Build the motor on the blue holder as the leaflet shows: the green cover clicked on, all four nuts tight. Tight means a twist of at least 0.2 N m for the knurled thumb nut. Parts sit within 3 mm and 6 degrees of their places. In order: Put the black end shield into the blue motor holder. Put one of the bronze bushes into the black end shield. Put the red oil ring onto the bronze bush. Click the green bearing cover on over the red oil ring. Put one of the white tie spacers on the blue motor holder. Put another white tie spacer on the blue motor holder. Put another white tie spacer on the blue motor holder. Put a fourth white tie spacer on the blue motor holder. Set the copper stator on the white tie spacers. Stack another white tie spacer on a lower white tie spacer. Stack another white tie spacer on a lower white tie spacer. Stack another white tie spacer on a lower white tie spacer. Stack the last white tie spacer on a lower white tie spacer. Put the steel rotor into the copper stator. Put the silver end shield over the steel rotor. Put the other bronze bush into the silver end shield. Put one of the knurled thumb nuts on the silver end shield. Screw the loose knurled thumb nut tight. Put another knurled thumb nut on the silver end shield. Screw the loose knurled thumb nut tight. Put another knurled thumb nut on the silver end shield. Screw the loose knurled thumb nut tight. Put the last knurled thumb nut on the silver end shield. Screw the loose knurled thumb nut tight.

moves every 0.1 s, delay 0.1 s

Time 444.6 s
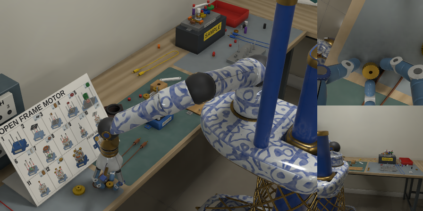C538 R458807534495600499421496561033t500476647i521512647m479512647e532701532

Rt500505500i496497500m504497500
Rt500505500i496498500m504497500
Rt500505500i495498500m504497500
Rt500505500i495498500m505498500
Rt500502499i497499499m503499499
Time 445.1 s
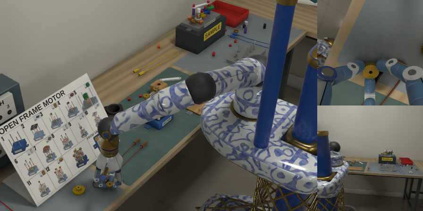C538 R458807534495600499421496561021t500482647i517510647m483509647e532701532

Rt500507496i491495495m510495495
Rt500511494i485491491m515491491
R500498500t500513494i484490490m517490490
R500487500t500512494m516491491
R501476502i484491491
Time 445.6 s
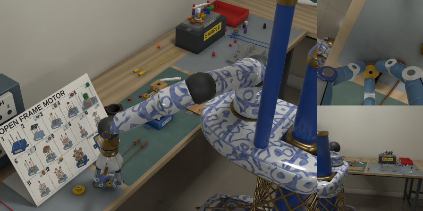C538 R458805534495600499421496561018t500484646i516509646m485508646e532700532

R508467509500501500500
R516463518500502500500
R524466527e519465505
R529473532500502499500e520467506
R531477535e519467509
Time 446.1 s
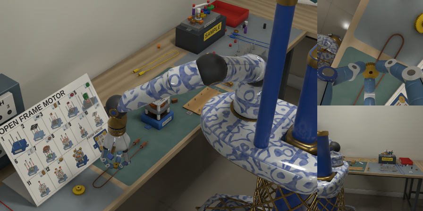C538 R466789543494600499422496563018t500484646i516509646m485508646e539686533

R531479536501501499500
R532481537501502499500
R532482538
R532482538501502499500e517474517
R532482539e517476517
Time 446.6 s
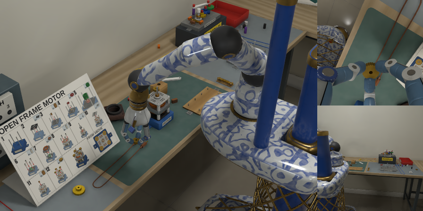C538 R485776564494600499425496565018t500484646i516509646m485508646e551665543

R530482540500501499500e516477520
R527483541500502499500
R523482544m516493492
R518482545501502499500
R511483548
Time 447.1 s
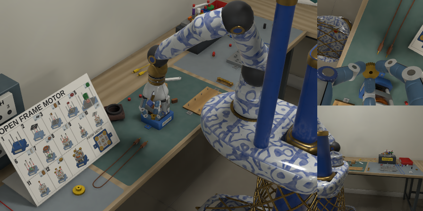C538 R498766587494600499426496568018t500484646i516509646m485508646e558653557

R506484549501501499500e495494518
R503486551501502499500
R502491550
R502507540501501500500
R502522526501501500500
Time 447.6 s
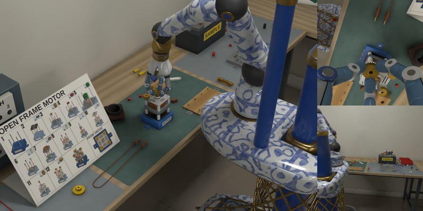C538 R501762613495600499428497569018t500484646i516509646m485509646e552651568

R502528513
R501526504
R501515501
R500504500
hold
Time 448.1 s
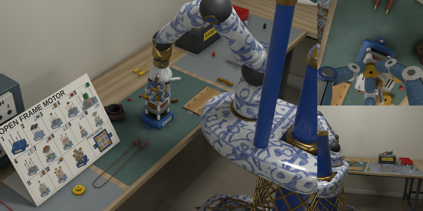C538 R501773616495600500428497570018t500484646i516509646m485509646e544655570

hold
R500501500
R500503500501500500500
R500504501
R500504501
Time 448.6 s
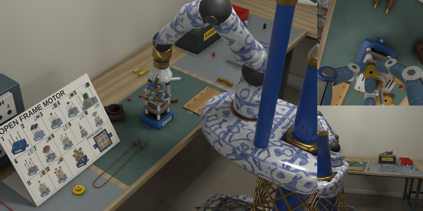C538 R501774616495600501428496570018t500484646i516509646m485509646e543656570

R501504500
R500504500
R500504500e496504497
R500505500
hold
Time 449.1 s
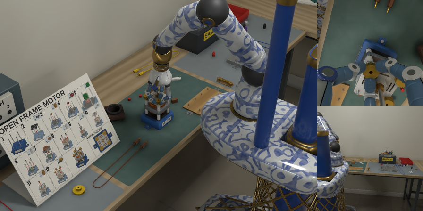C538 R501776616495600501428496570018t500484646i516509646m485509646e542657570

hold
R500500500
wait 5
R500500500500519500500
R500501499500538500500
R499501499500544500500t500511495m514491492e493514477
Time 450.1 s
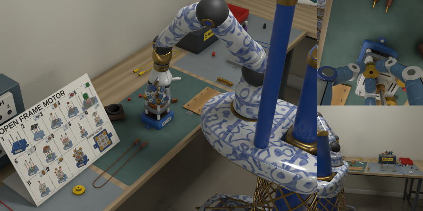C538 R501776616495600502444496582018t500484646i516508646m486509646e541659566

R499501499500544500500
R499501499500545499500
R499501500499545499500i482491490e491519479
R499501499499544500500
R499501499500542500500
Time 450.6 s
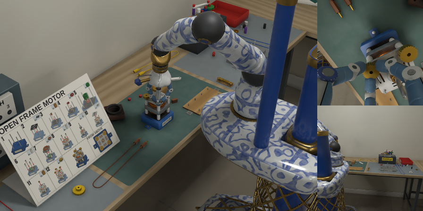C538 R501776616498600505525496597018t500484646i516508646m485509646e537668554

R499501500500525500500
R499501500500509500500
R500501500
hold
Rt500508496i487494493m511493494
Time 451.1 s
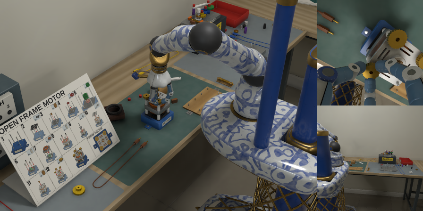C538 R501776616499600505554496584019t500484646i517509646m485509646e536670552

Rt500503499i495498498m504498498
R500500500t500499500i501500500m499500500
Rt500499500i501500500m499500500
R500499500t500498500i501501500m499500500
Rt500498500i501501500m498501500
R500498500t500497500i502501500
R500493501497500500500t500498500
R500488502495500499500t500498500i501500500e499495508
